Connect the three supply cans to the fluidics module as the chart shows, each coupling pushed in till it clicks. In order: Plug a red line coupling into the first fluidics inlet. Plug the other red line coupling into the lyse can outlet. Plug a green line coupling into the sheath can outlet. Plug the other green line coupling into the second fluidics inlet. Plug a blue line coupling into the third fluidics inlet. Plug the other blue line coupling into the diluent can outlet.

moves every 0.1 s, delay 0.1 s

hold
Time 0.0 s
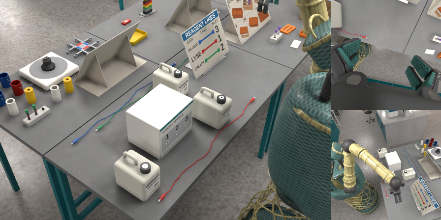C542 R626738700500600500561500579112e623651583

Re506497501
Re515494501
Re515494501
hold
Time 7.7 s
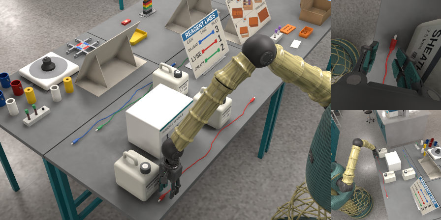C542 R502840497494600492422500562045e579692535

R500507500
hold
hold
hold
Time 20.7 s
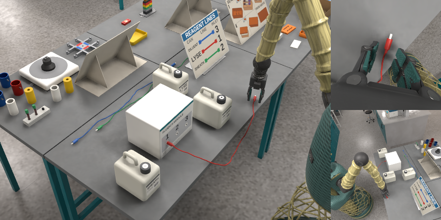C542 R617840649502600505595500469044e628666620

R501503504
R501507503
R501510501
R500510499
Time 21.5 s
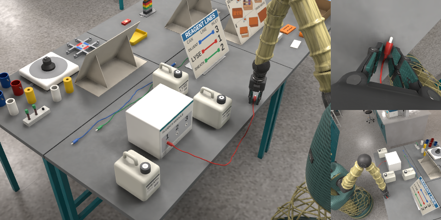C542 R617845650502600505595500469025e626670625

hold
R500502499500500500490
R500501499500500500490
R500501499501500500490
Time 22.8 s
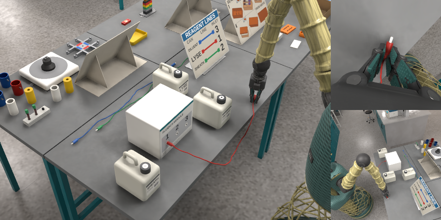C542 R617842650501600505595500469013e628667621

R480451482494505502500
R470452475491507504500e531473466
R464455471488509505500e535479477
R462457470486511506500
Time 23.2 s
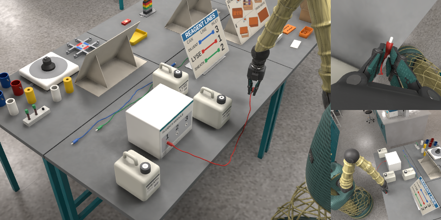C542 R609822643498600497593501462013e639654605

R460460471486511507500e529488489
R458461471486511508500e513490481
R456461472486511509500e496492469
R454462473486512510500e485494461
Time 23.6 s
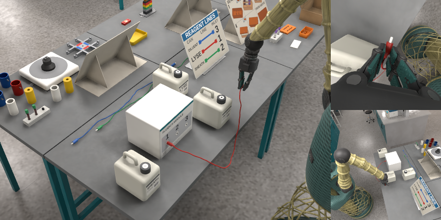C542 R595806631489598481586500450013e649648596

R452462475487512511500e479497458
R452462478487512512500e475501456
R452463483487513513500e472504459
R451464488486514515500e469508462
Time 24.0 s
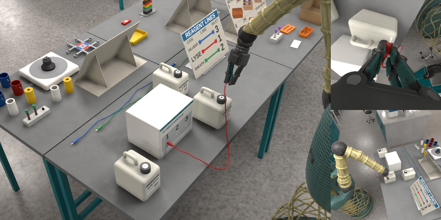C542 R573788619469589465575500433013e640647576

R451465495486514517500e469510470
R452467502487515518500e474511481
R455470513488516519500e490505506
R459474523488517521500e493504521
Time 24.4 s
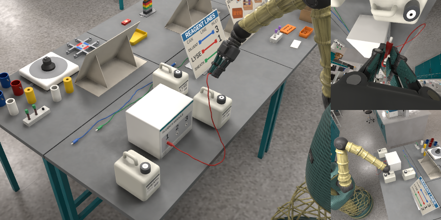C542 R552773616444572459559500419013e628650562

R465481535489518523500e489507530
R470488542490518523500e492508542
R475496547492518523500e496509555
R481504551494517522500e494514562
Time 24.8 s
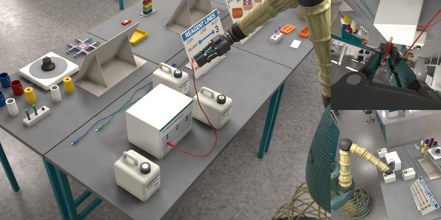C542 R536764628417544466537500407013e624653574

R484514553495516521500e488522565
R484523552497515519500e483530564
R484532545498512514500e478535558
R484536535499508509500e475536548
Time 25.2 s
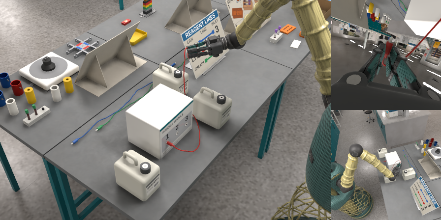C542 R528769650402514485515500401013e619662600

R485535522500505505500e482531540
R486530511500502502500e490525531
R490520505
R494512501
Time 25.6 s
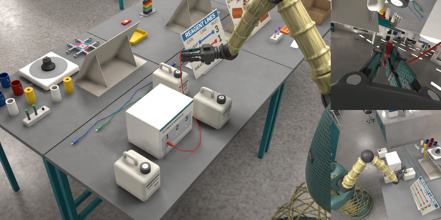C542 R521782660400505492508500400013e611675617

hold
hold
hold
R500500500
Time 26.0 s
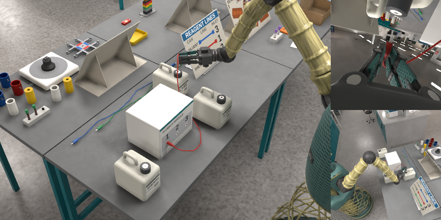C542 R519787661400505492508500400013e609677619

hold
hold
hold
hold
R498506500
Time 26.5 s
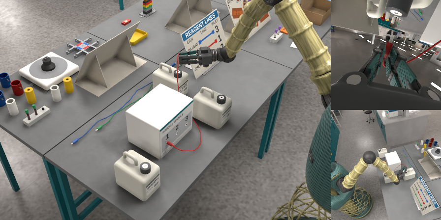C542 R519787661400505492508500400013e609677619

R496513501
R495517503
R496517503
R498515501e490512506
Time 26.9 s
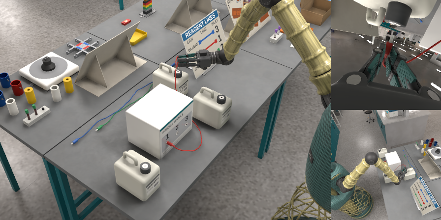C542 R517793662400505492508500400013e607681622

R500511499
R500508499
R500506499
R500505500
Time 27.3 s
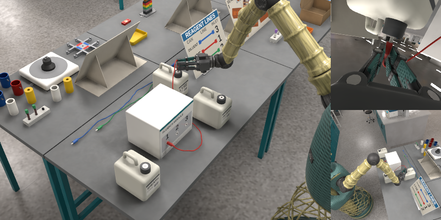C542 R517797662400505492508500400013e604685624

R500505499
R501504499
hold
hold
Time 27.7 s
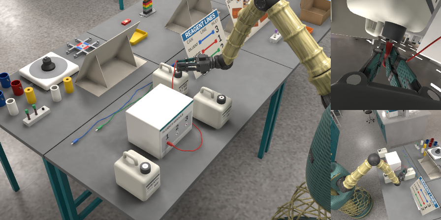C542 R517799662400505492508500400013e603686625

R500502499
hold
R500504499
R500506499
R500507499
R500506499
R500506499
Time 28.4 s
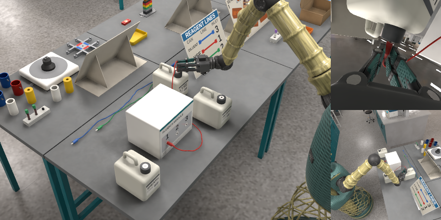C542 R517799662400504492508501400013e603687626

R500507499
R500508499
R500508499
R500507499
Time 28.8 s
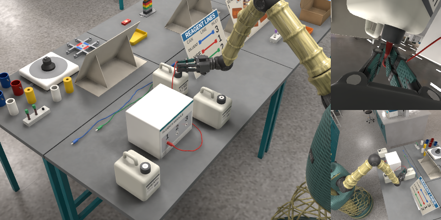C542 R517800662400504492508501400013e603688627

R500505499
hold
hold
R500503500
R500500500
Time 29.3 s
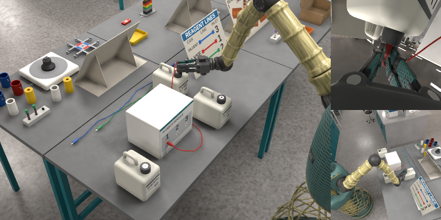C542 R517801662400504492508500400013e603688627

hold
hold
R500500499500500500529
hold
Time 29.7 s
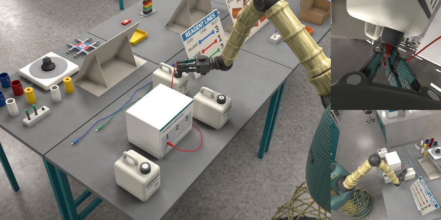C542 R517801662400505492508500400013e603688627

hold
hold
hold
hold
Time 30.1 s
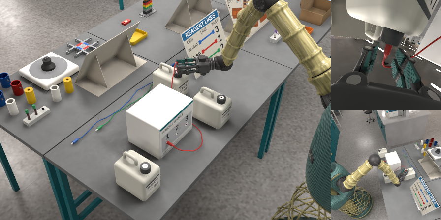C542 R517801662400505492508500400042e603688627

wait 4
R500499499
hold
hold
hold
R509498500
R518496500
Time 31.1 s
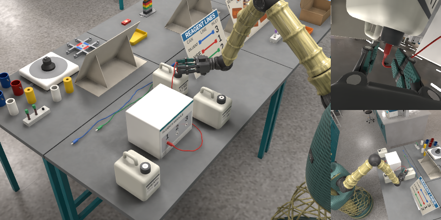C542 R517801662400505492508500400042e603688627

R530493501e512490501
R537490501e515487500
R535486501e518484498
R528481501
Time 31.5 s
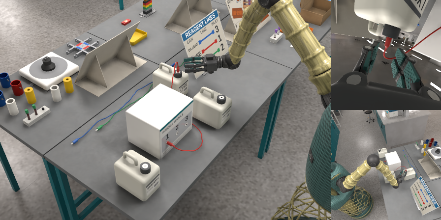C542 R529798663400505492508500400042e608684627

R517480500
R507480499
R502484499
R500489500
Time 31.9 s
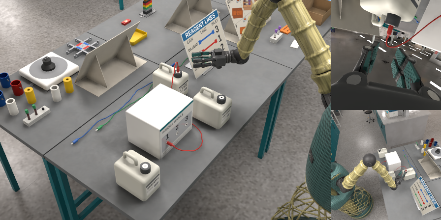C542 R537790663400505492508500400042e615677625

R499494500e499497495
hold
hold
hold
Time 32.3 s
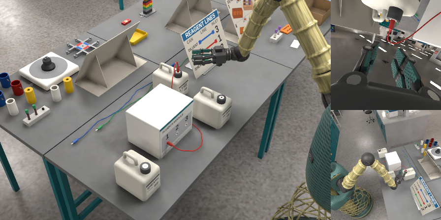C542 R537787664400505492508500400042e616675623

hold
R500497499
R500493499e500493500
R500488499e499488500
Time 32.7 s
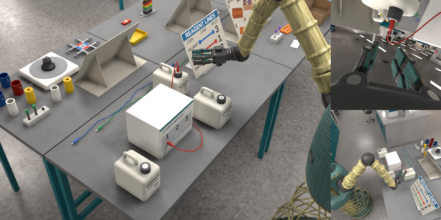C542 R537787664400505492508500400042e616674623

R500483500e499483501
R500480500e500480500
R500475499e502476498
R500474499e503475497
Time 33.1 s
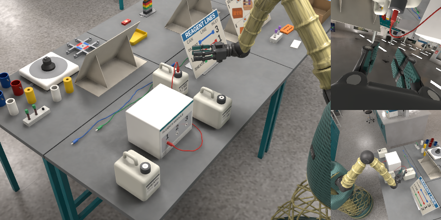C542 R537780664400505492508500400042e616668623

R501477499e501478499
R500478499e501479499
R500480500e500480500
R500480500e500480500
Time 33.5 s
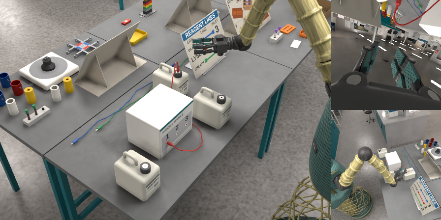C542 R537770664400505492508500400042e617658622

R500480499e500480500
R500480499e500480500
R500481499e499481501
R500480500e500480500
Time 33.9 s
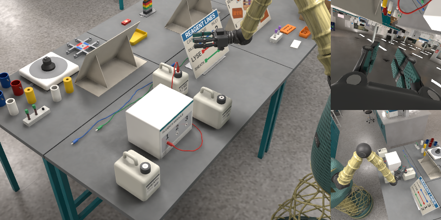C542 R537762664400505492508500400042e617649622

R500480500e500480500
R501480499e500480500
R501479499e500479500
R500478499e500479500
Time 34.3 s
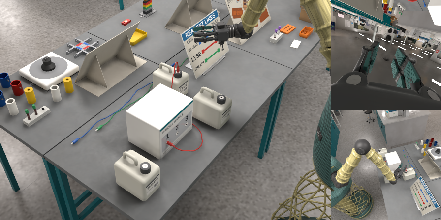C542 R537753664400505492508500400042e617641622

R500478499e500479500
R500479499e500479500
R500480500e500480501
R500480500e500480500
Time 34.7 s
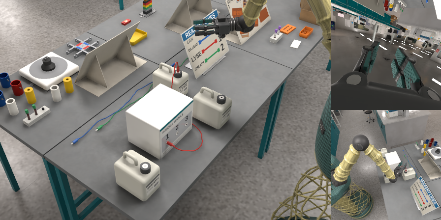C542 R537744664400505492508500400042e617631622

R500481499e499481500
R500480499e500480500
R500480499e500480500
R500480499e500480500
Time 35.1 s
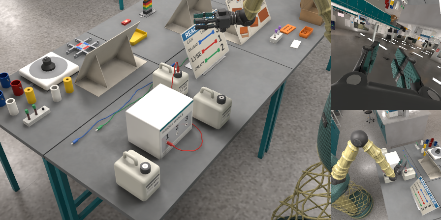C542 R537735664400505492508500400042e617623622

R500483499e498482502
R500488500e497486503
R500493500e498492502
Re500497500
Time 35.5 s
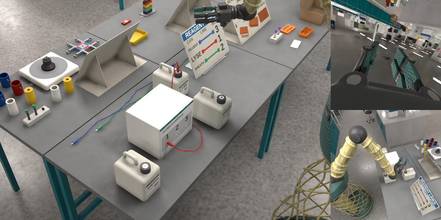C542 R537728664400505492508500400042e616615623

hold
hold
hold
hold
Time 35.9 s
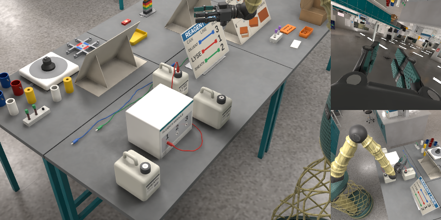C542 R537727664400505492508500400042e616615623

B502500503
B511500513
B524501529
R493502497 B536501544
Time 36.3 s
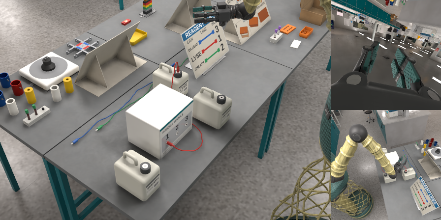C542 R533727661401504490510500401042e612615622

R490503496 B546502554
B552503562
R500498497 B553503564
B550503560
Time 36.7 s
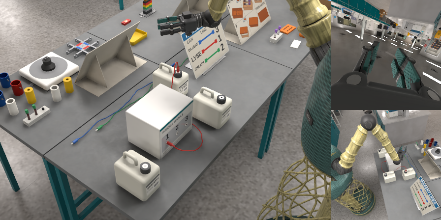C542 R489728633404505474526500403042e575615607

B543502552
B533501539
R505497501 B520500523
R507496503
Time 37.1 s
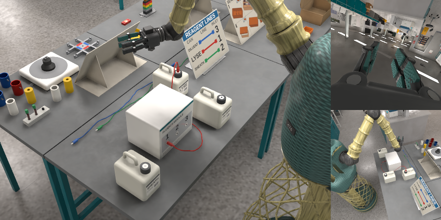C542 R452728599409506460540500409042e543615588

R507496504
hold
hold
hold
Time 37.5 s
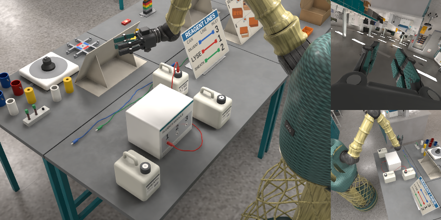C542 R452727597409505458542500409042e540615586

hold
R502499500
hold
hold
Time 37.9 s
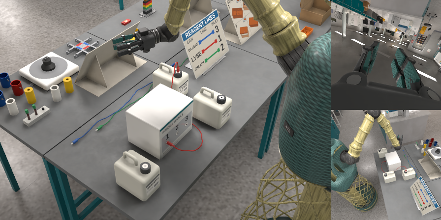C542 R451727597409505458542500409042e539615586

hold
R497509500500499500503
R494518501501497499500
R489530502502491496500e478524507
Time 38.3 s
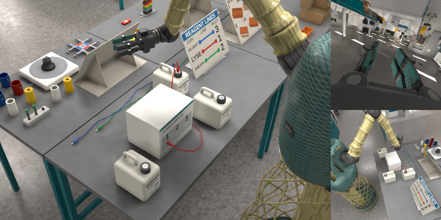C542 R450729596410505458542500409042e538616587

R486539502503485494500e471532507
R486541502506478492500e467537504
R487539502508472490500e466539499
R490536502510469490500e466541494
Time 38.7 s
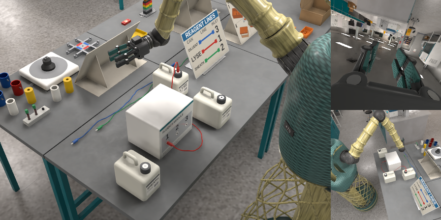C542 R445744597422514440561500421045e527629589

R492533501511469491500e467543491
R492532500512469492500e468544488
R492532500513469493500e469546486
R492532501514469495500e471547486
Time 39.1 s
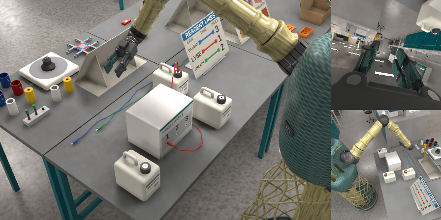C542 R441759598460534415590500457045e513648586

R492531502514469497500e474548485
R492531502514469499500e476549484
R492531501514468501500e479548482
R492531501514468503500e482545481
